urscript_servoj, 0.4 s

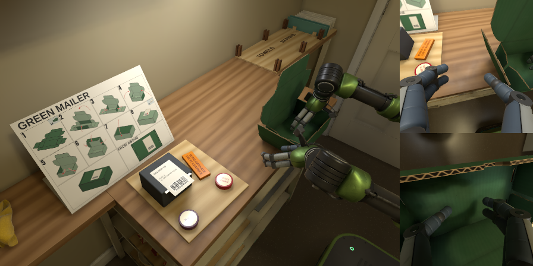R joints -23 16 90 -24 -107 -68, 555 -31 31, 16 31 -94, 2 95 31, 56, tips 0 -35 145, 12 38 147, -12 37 147. L joints 21 -11 119 58 -91 43, 523 231 112, 79 -14 -60, -24 -97 -8, 66, tips 0 42 145, 12 -41 146, -12 -41 146. Torso joints 662. Base. Camera 318 808 720, 49 -54 -68, -74 -68 1
servoj([-0.4018, 0.2782, 1.5703, -0.4187, -1.8697, -1.1896]) # right
rq_move(142) # right
set_thumb([0.000, -0.035, 0.145]) # right
set_index([0.012, 0.038, 0.147]) # right
set_middle([-0.012, 0.037, 0.147]) # right
servoj([0.3685, -0.1846, 2.0780, 1.0064, -1.5861, 0.7529]) # left
rq_move(122) # left
set_thumb([0.000, 0.042, 0.145]) # left
set_index([0.012, -0.041, 0.146]) # left
set_middle([-0.012, -0.041, 0.146]) # left
set_torso([0.662])
set_base([0.000, 0.000, 0.0000])

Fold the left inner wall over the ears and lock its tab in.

servoj([-0.3945, 0.2712, 1.5525, -0.3919, -1.8420, -1.1823]) # right
rq_move(116) # right
set_thumb([0.000, -0.049, 0.147]) # right
set_middle([-0.012, 0.038, 0.147]) # right
servoj([0.1527, -0.2702, 2.1607, 1.0495, -1.2388, 1.1449]) # left
rq_move(189) # left
set_thumb([0.000, 0.023, 0.142]) # left
set_index([0.012, -0.026, 0.145]) # left
set_middle([-0.012, -0.025, 0.145]) # left
set_base([0.000, 0.000, -0.0003])
